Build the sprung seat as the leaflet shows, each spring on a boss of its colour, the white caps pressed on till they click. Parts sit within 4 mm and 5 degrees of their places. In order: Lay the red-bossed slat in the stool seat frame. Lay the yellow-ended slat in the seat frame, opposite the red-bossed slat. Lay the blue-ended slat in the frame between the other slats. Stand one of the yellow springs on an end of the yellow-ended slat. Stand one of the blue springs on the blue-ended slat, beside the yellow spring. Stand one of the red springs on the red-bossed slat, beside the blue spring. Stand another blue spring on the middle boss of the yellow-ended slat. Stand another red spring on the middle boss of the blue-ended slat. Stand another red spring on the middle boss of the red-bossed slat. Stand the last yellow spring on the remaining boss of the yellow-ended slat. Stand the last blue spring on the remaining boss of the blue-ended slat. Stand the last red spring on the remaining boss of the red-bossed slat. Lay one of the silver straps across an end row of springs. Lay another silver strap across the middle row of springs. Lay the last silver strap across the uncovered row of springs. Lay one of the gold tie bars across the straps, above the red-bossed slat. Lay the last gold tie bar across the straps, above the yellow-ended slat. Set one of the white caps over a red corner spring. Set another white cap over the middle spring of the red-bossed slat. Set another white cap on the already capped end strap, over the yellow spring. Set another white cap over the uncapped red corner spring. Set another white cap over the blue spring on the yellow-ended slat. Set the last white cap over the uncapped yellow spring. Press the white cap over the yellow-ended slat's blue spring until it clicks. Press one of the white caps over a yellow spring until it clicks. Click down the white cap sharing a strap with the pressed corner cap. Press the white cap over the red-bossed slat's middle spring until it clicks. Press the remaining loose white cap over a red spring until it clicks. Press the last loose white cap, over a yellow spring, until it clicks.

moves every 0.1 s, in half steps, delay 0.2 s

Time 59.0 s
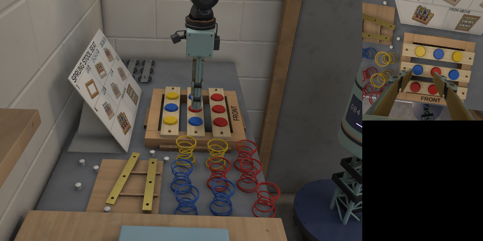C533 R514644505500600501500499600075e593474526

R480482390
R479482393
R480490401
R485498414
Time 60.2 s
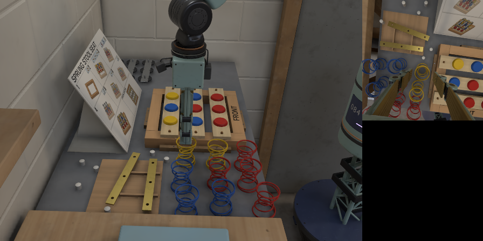C533 R507649468500600500500500600075e588487504

R500502500
hold
R500502500
R500512500
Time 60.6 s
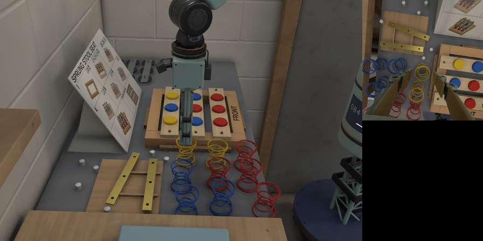C533 R507650468500600500500500600075e588487504

R500526500
R500534500
R500534500
R500522500
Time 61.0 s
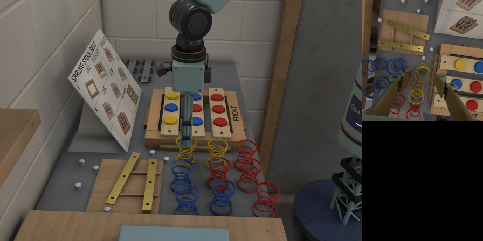C533 R507654468500600500500500600075e586489504

R500512500
hold
R500500500500500500481
hold
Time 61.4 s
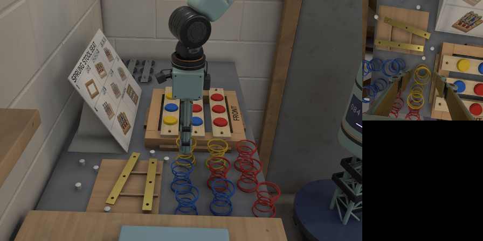C533 R507657468500600500500500600075e585491503

hold
hold
hold
hold
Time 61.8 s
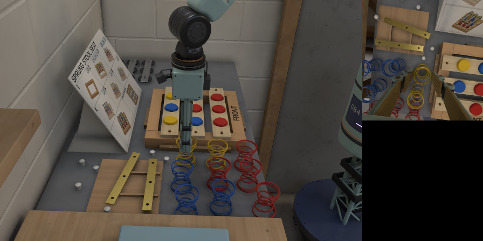C533 R507657468500600500500500600061e585491503

hold
R500498500500500500494
hold
hold
R500500500
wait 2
R500486500
R500468500
R500444506
R498430518
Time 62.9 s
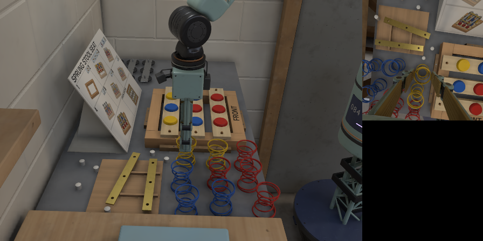C533 R507655468500600500500500600061e586489504

R494424545
R488428571
R482450594
R482472605
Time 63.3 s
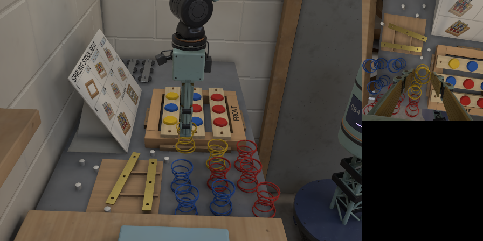C533 R507641474499600500500500600061e591480511

R480486610
R482488611
R482488611
R482488611
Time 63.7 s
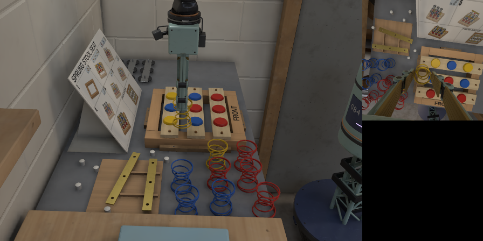C533 R503635496500600499500501600061e591476525

R480486612
R480488612
R482488611
R483488609
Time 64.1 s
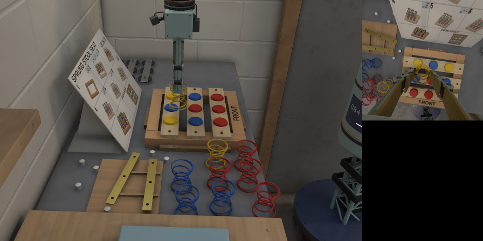C533 R499633519500600499500501600061e590475538

R484492598
R486500587
R489526562
R493544539
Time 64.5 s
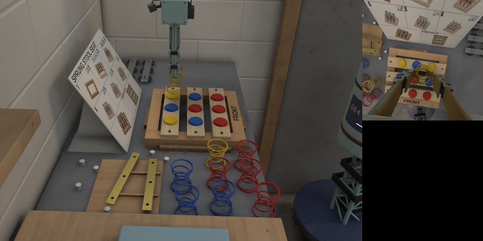C533 R495631541500600499500501600061e589475549

R496546517
R500534504
R500518500
R500510500
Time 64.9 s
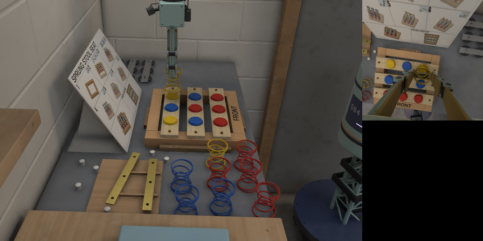C533 R494638548501600500500500600061e584479551

R502502499
hold
hold
hold
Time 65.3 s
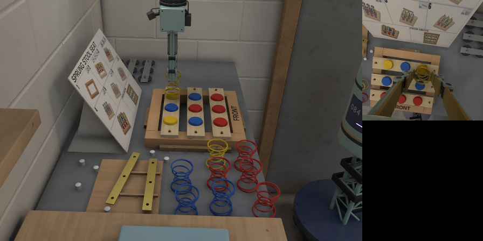C533 R494640548500600500500500600061e584479551

R498500501
R498502501
R500504500
R500508500
R500510500
